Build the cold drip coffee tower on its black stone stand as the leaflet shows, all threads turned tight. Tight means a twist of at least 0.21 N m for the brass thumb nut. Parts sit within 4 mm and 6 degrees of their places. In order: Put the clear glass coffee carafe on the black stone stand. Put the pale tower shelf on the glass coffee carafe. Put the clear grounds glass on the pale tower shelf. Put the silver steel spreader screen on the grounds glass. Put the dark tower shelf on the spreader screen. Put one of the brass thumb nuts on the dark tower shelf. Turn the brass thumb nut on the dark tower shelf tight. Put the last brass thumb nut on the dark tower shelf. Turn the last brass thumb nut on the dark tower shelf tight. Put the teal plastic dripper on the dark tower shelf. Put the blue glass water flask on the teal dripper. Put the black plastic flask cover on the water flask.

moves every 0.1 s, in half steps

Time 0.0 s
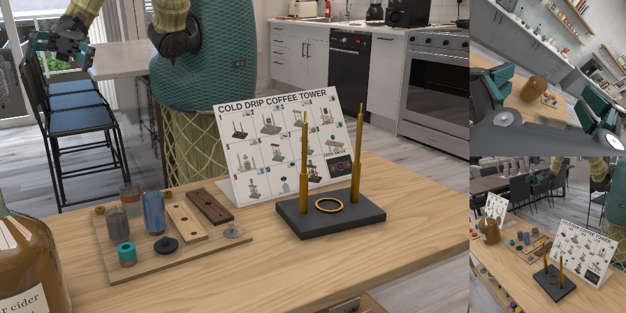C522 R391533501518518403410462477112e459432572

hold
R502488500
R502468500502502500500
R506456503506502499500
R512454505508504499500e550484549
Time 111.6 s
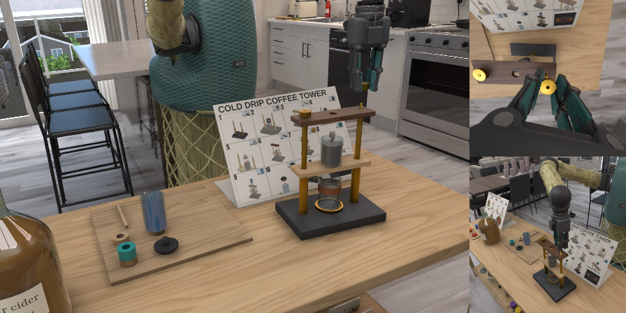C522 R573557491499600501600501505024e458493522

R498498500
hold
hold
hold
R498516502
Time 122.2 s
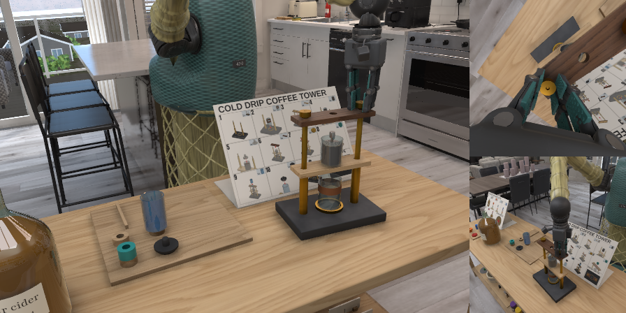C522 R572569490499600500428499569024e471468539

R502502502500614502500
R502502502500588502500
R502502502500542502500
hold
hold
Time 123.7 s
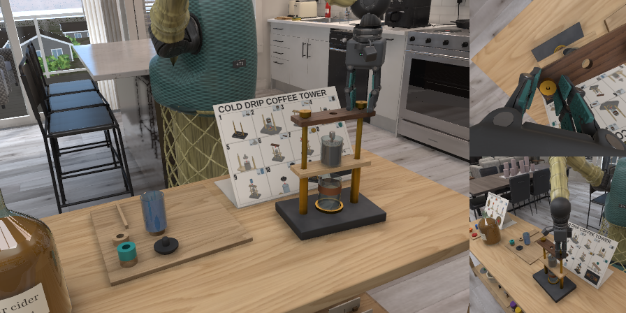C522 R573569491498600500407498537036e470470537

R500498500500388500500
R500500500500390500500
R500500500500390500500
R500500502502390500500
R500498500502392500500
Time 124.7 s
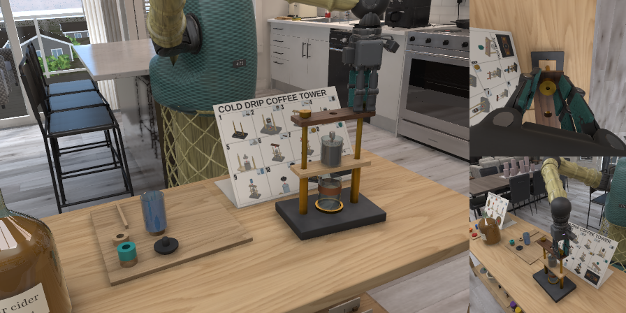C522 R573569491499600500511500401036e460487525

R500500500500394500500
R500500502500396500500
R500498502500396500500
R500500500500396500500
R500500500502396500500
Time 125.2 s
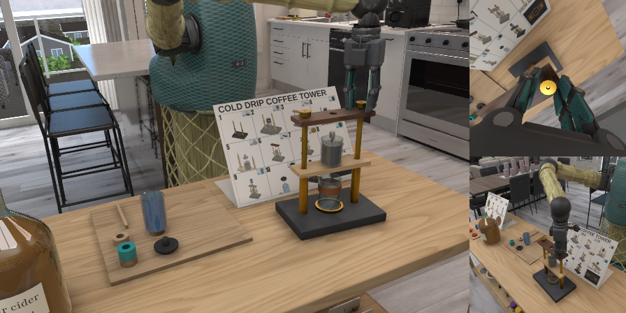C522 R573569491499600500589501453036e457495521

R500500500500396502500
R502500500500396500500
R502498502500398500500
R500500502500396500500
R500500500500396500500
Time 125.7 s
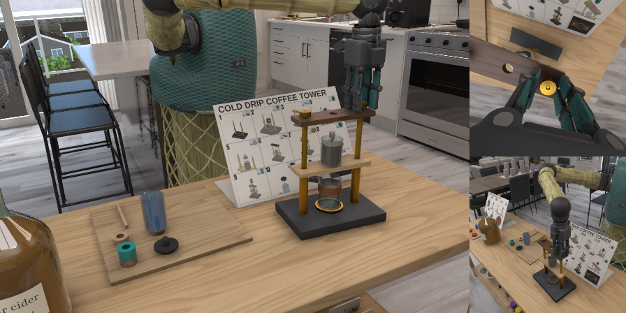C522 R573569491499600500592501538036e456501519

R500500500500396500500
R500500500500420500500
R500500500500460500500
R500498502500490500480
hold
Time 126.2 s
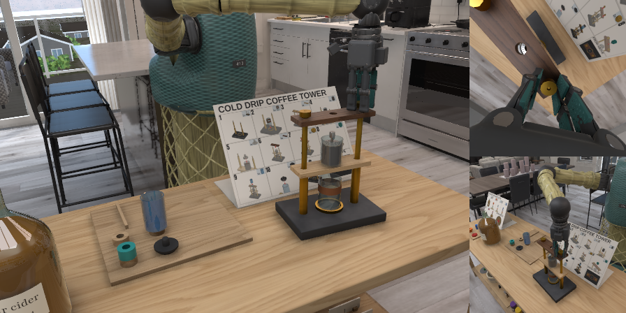C522 R573569491499600501557500582025e456504518

hold
hold
R500500500500524500500
R498500498500564500500
R498500498500594502500
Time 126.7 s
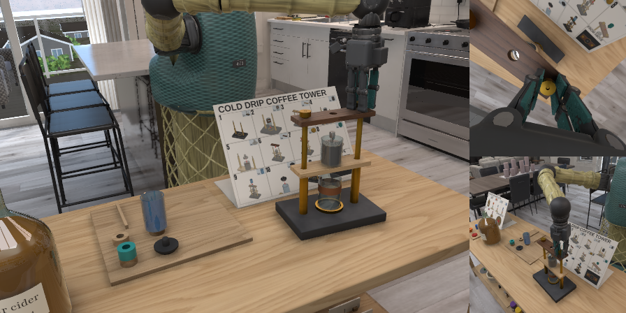C522 R573569491499600501580500561024e456503518

R498500498500604502500
R498500498500606500500
R498500498498606500500
R498500498498606502500
R498500498500606502500
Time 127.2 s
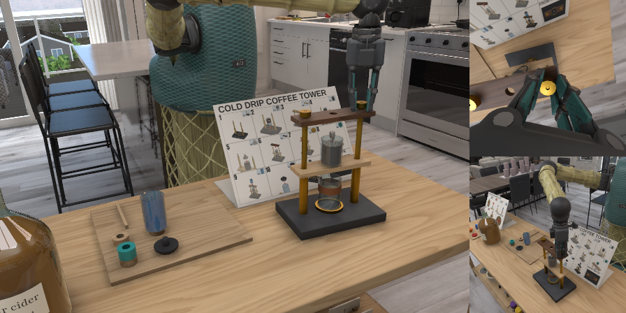C522 R573569491499600500595501469024e457498520

R498500498500606502500
R498500498498606502500
R498500500498606502500
R498500500500608502500e511468515
R498500500500608502500
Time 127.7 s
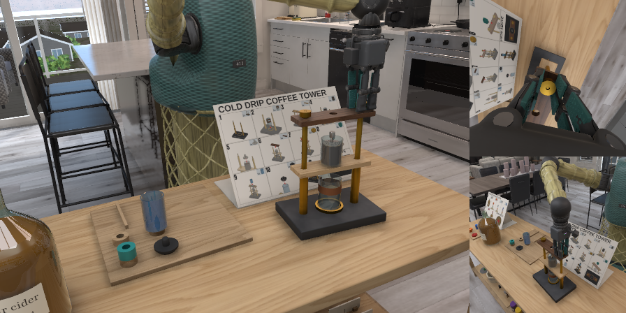C522 R573569491499600500527500404024e459491523

R498500500500610502500
R498500500500610502500
R498500500500610502500
R498500500500610502500
R498500500500612502500
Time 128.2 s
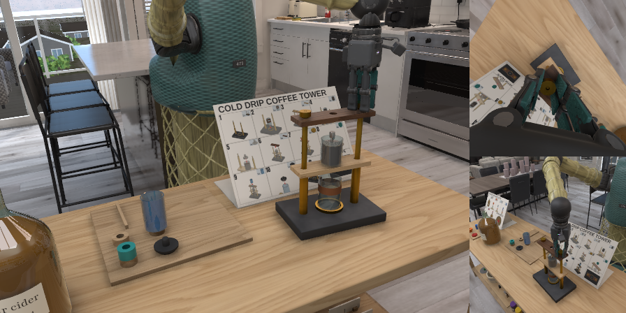C522 R573569491499600500432499426024e462483527

R498500500500610502500e522464524
R500500502500610502500
R500502502500610502500
R500502502500612502500
R500502502500614502500
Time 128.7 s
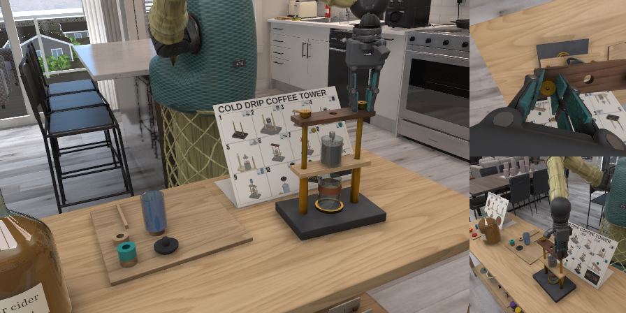C522 R572569490499600500402499521024e467474533

R500502502500614502500e531462533
R500502502500614502500
R500502502500614502500
R500502502500608502500
R500502502500570502500
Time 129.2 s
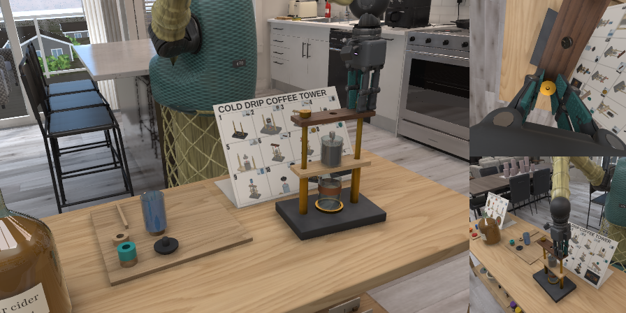C522 R572569490499600500466500594024e475465542

R502502502500528502500
hold
hold
R500502502502498500512
hold
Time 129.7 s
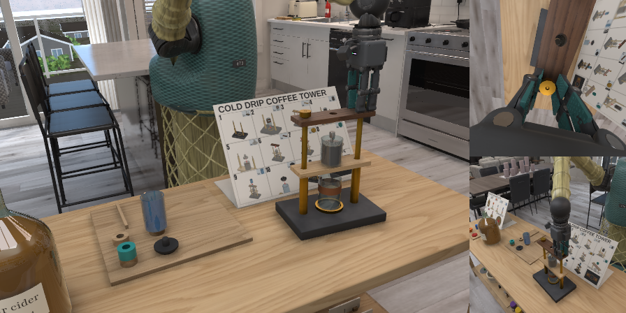C522 R572569491499600501472499596035e476464543

hold
hold
R502502500500494500500
R502502500500456500500e493510491
R502502500500412500500
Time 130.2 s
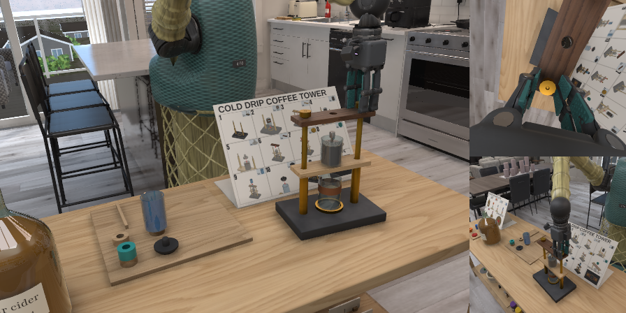C522 R572569491499600500459499591036e475465542

R500500500500390500500
R500500500500386500500
R498500500500386500500
R500500502500386500500
R500500500502388500500
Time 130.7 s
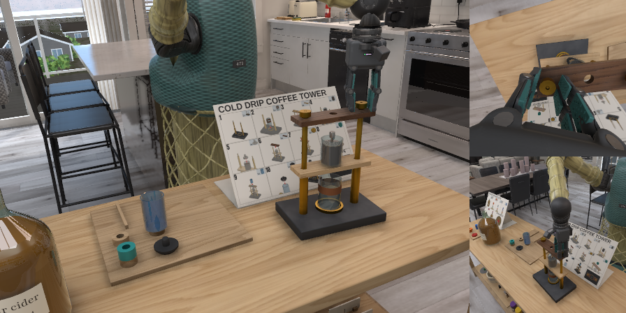C522 R572569491498600500400498499036e467474533

R500500500502390500500
R500500500500392500500
R500500500500392500500e486526483
R500500502500392500500
R500500500500392500500
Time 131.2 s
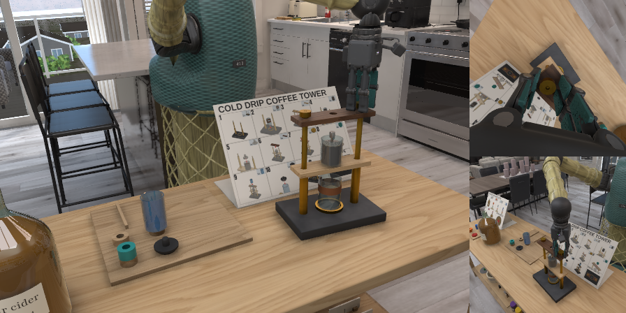C522 R572569491498600500448499415036e462483528

R500500500502392500500
R500500500502392500500
R500500500500392500500
R500498500500392500500
R500500502500396500500
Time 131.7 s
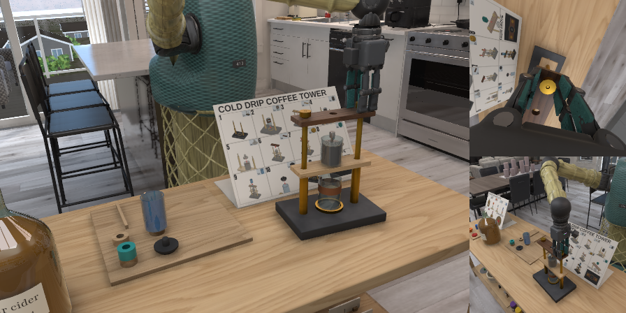C522 R572569491498600500545501411036e459491523

R500500500502396500500
R500502500502396500500
R500500500500396500500
R502500502500396500500
R502498502500396500500
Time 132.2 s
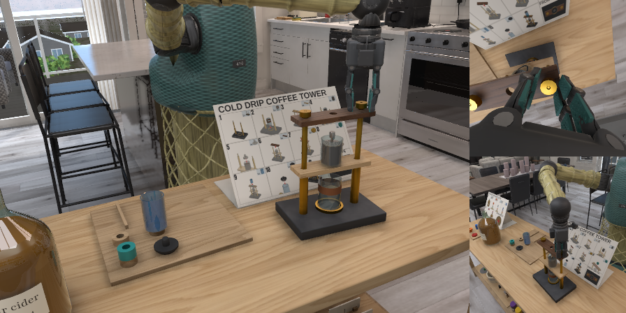C522 R573569491499600500599501487036e457498520

R500500500500396500500
R500500500500396500500
R500500500500398500500
R500500500502398500500
R500500502502412500500
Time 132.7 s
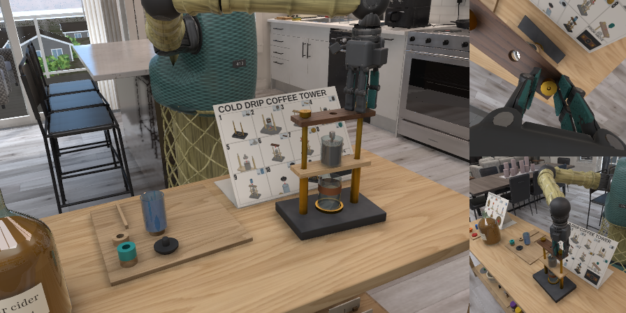C522 R572569490499600501568500573036e456504518

R500500500500452500500
R500500502500486500480
hold
hold
hold
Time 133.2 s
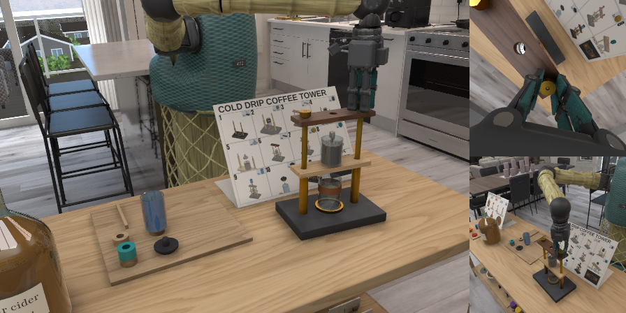C522 R573569491499600501557500582024e456505518

R498500498498516500500
R498500498498556500500
R498500498500592500500
R498500498500604500500
R498500498500606500500
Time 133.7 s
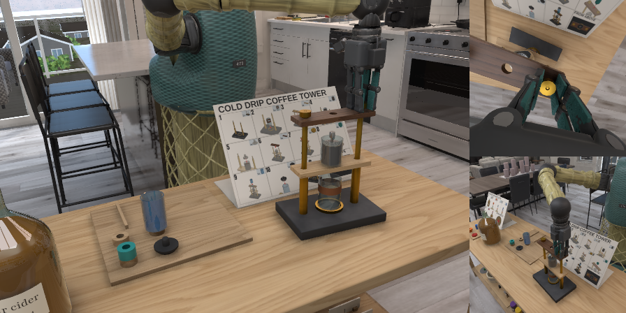C522 R573569491499600501595501530024e456502519

R498500498500606502500
R498500498500606502500
R498500498500606502500
R496500498500606502500
R496500498500606502500
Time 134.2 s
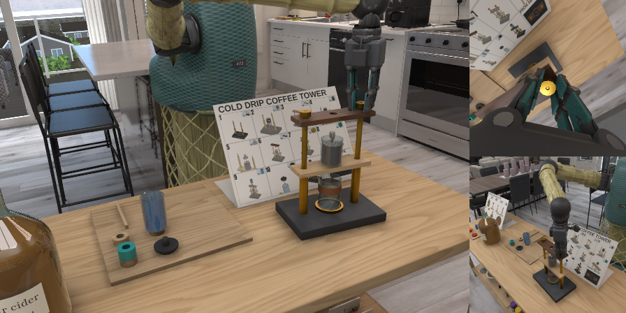C522 R573569491499600500578501438024e457496521

R496500498500606502500
R498500498500606502500
R498500500500608502500
R498500500500610502500e512464517
R498500500500612502500
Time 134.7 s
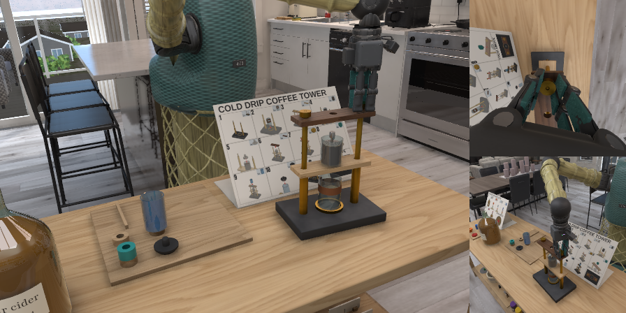C522 R573569491499600500491500400024e459489524

R498500500500610502500
R498500500500610502500
R498500500500610502500
R498500500500610502500
R498500500500610502500
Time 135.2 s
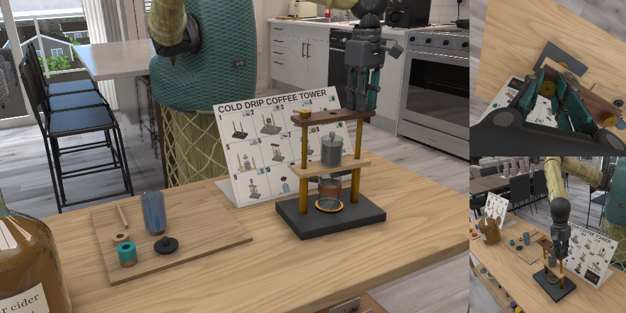C522 R573569490499600500410499456024e463481529

R498502502500610502500
R500502502500612502500e525462531
R500502502500612502500
R500502502500614502500
R500502502500614502500
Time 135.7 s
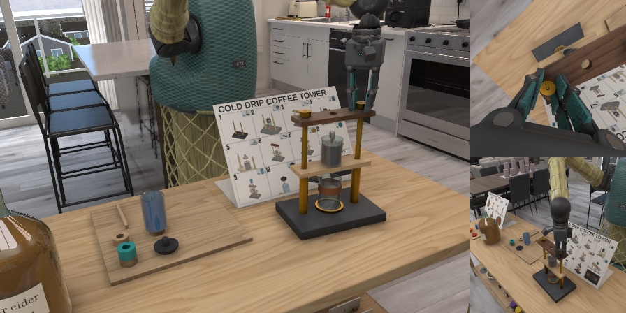C522 R572569490499600500417499556024e469471536

R500502502500616502500
R500502502500614502500e537464538
R500502502500580502500
R500502502500534502500
R500502502500508500490
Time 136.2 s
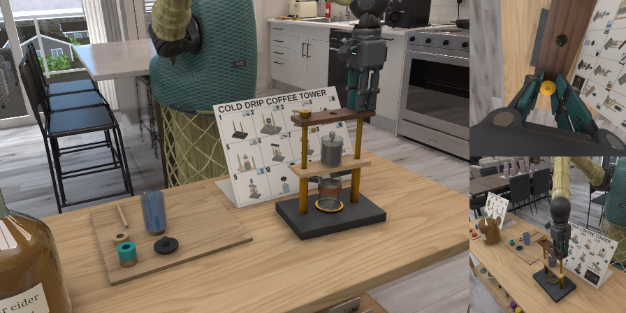C522 R572569490499600500472500596024e475464543

hold
hold
hold
R500502502500498502512
hold
hold
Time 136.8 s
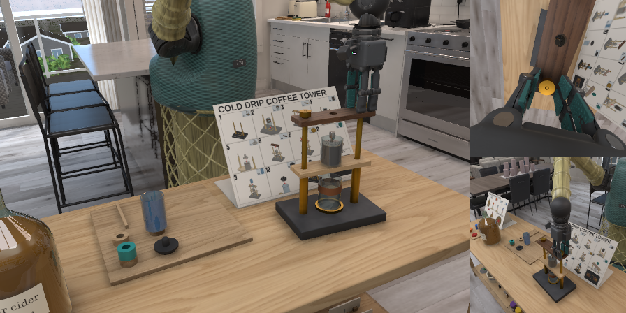C522 R572569491498600500472500596036e476464543

hold
R502502500502484500500
R502502500502442500500
R500502500500404500500
R498502500500388500500
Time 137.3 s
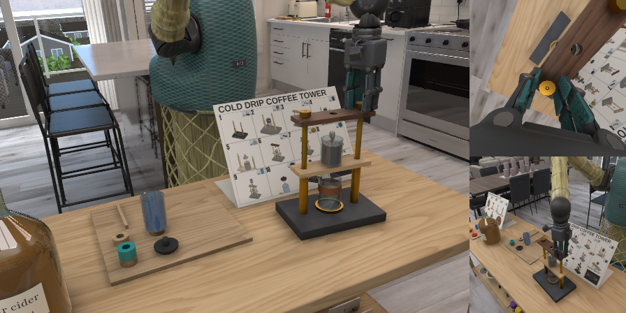C522 R572569491498600500430499571036e472467539

R500502500502384500500
R502502500502386500500e477536470
R500502500502386500500
R500502502500388500500
R500502500500390500500
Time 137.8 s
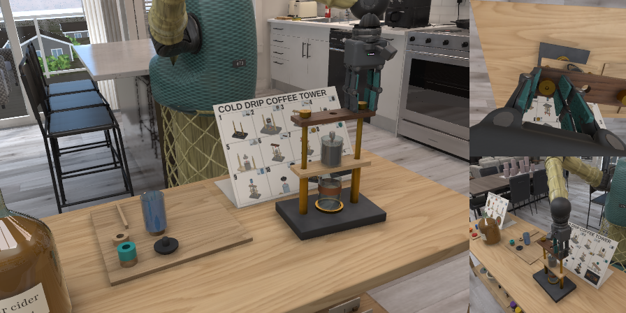C522 R572569491499600499404498473036e465477531

R502502500502392500500
R500502500502392500500
R498502500500392500500
R498500500500392500500
R502502502500392500500
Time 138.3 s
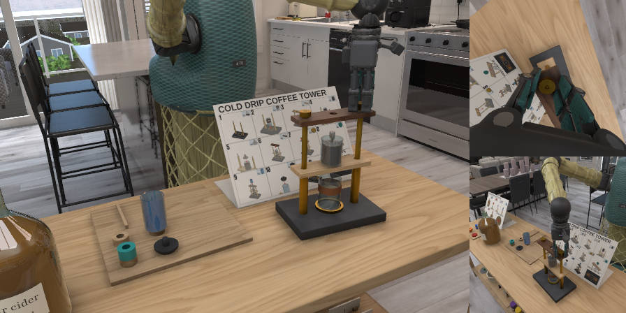C522 R572569490499600500472500404036e460486525

R502500500500392500500
R498500500500392500500
R498500500500394500500
R500500500500396500500
R502500500500396500500
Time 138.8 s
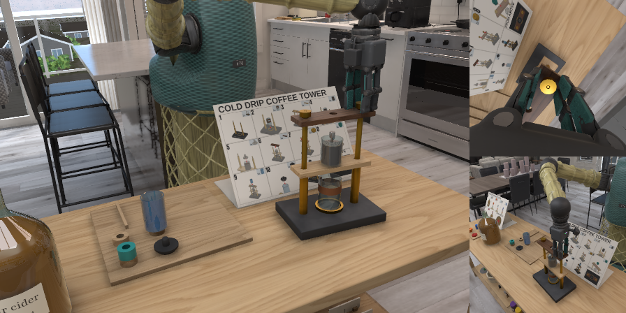C522 R572569490499600500565501424036e458494522

R502500500500396500500
R500500502500396500500
R500500502500396500500
R500500500500396500500
R500500500500396502500
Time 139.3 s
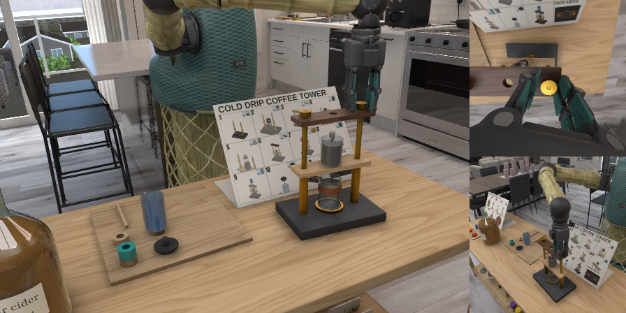C522 R572569491499600500599501512036e456500519

R500500500500396500500
R500500500500396500500
R500500500500396500500
R502500500500424500500
R502500502500466500480
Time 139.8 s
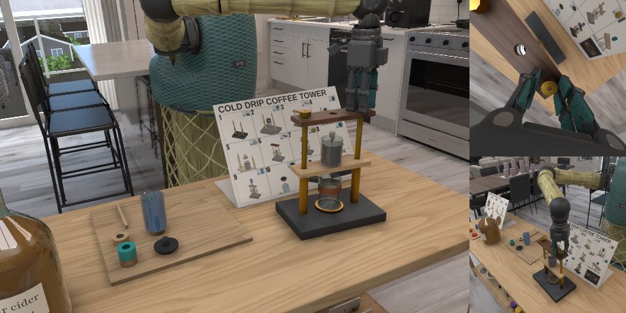C522 R572569490499600500559500581036e456505518

hold
hold
hold
hold
R498500498500528500500
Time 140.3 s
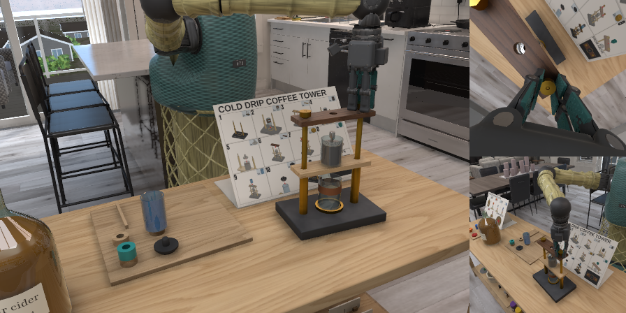C522 R573569491499600500559500580024e456505518

R498500498500570500500
R498500498500596500500
R498500498500604500500
R498500498500606502500
R498500498500606502500
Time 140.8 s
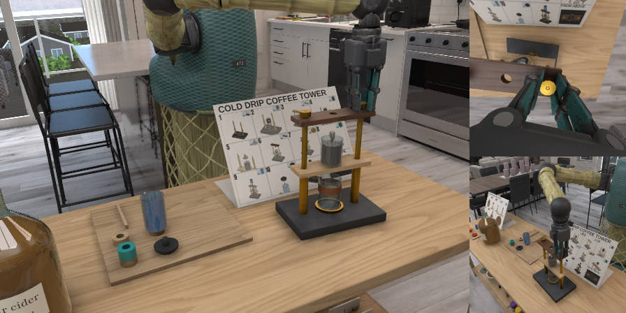C522 R573569491499600500600501505024e456501519

R498500498500606502500
R498502498500606500500
R496502498500608500500
R496502498500608502500
R498502498500606502500
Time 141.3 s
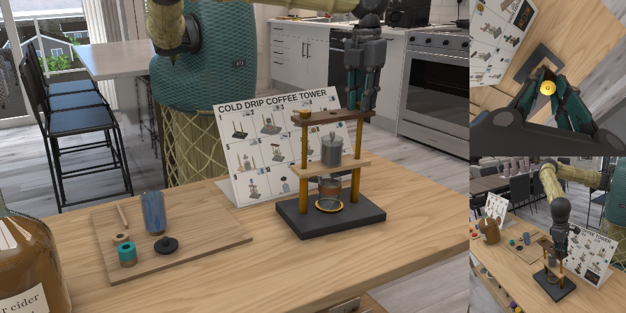C522 R573569491499600500560501420024e458495521

R498502500500606502500e511468515
R498502500500606502500
R498502500500606502500
R498502500500608502490
R498502500500610502500
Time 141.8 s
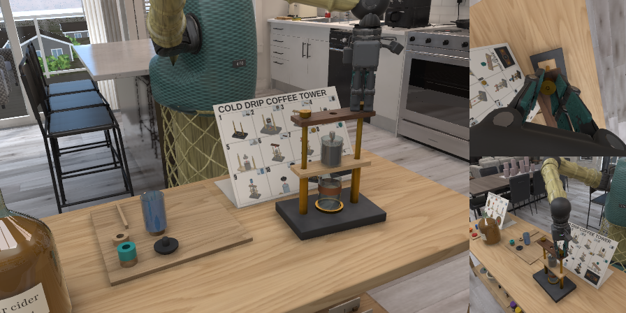C522 R573569491499600500467500406024e460487525

R498502500500610502500
R498502500500612502500
R498502500500612502500
R498502500500610502500
R498502500500610502500e522462526
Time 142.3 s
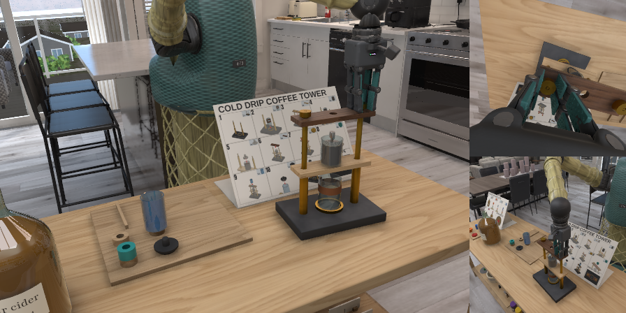C522 R573569491499600500402499479024e464479529

R500504502500612502500
R500504502500612502500
R500504502500612502500
R500504502500612502500
R500504502500602502500
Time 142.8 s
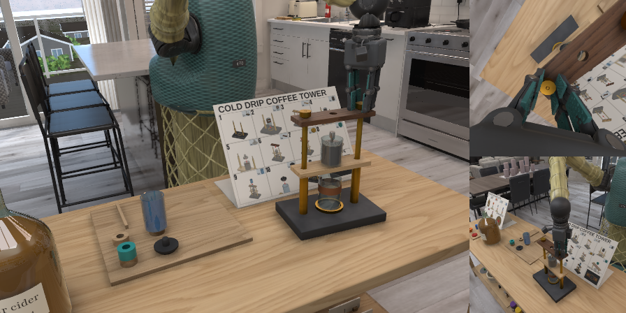C522 R572569490499600500431499572024e470470537

R500504502500588502500
R500504502500572502500e526478527
R500504500500560502500
R500504502500536502500
hold
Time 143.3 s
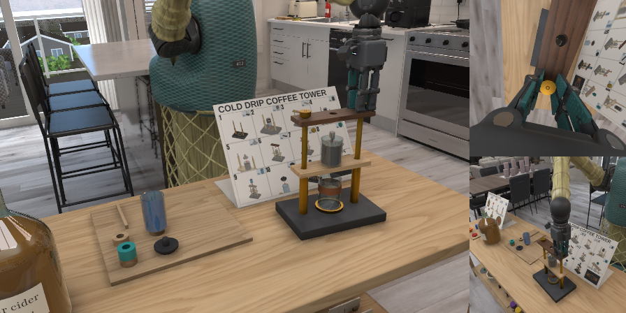C522 R572569490499600500472500596024e475465542

R500504502502508500500
hold
R500504502500506502516
hold
hold
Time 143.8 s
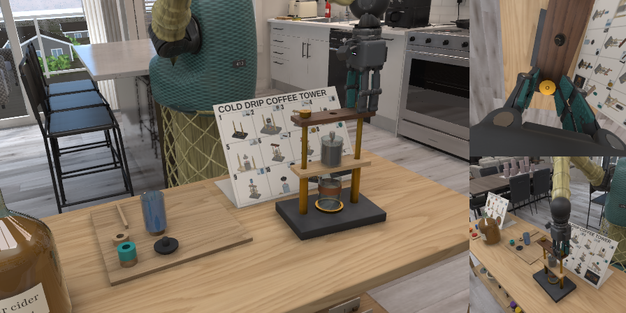C522 R572569491499600500474500596040e475465542

R500504500
R500502500
R500490500
R500474500
R500464500
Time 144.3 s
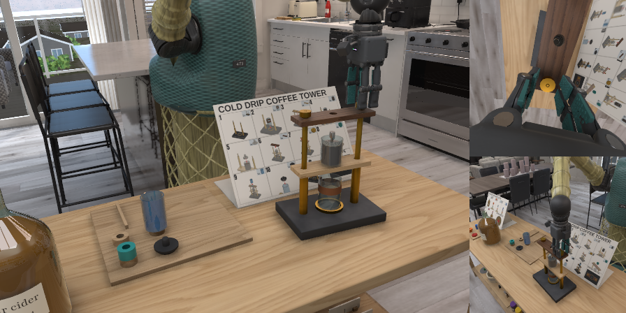C522 R572567490498600500475499597040e475464543

R500466502
R502480500
hold
hold
hold
hold
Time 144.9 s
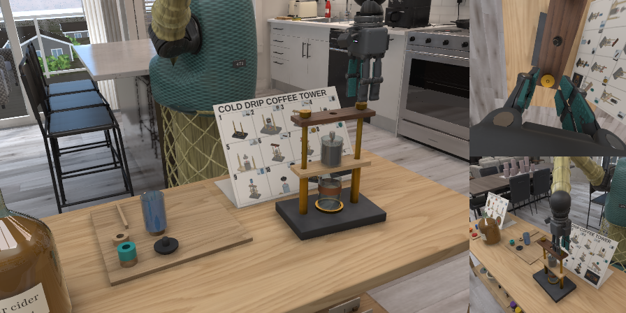C522 R573562490498600500475499597040e474462544

Re485512485
Re469530465
Re462542456
Re462548456
Re464552456
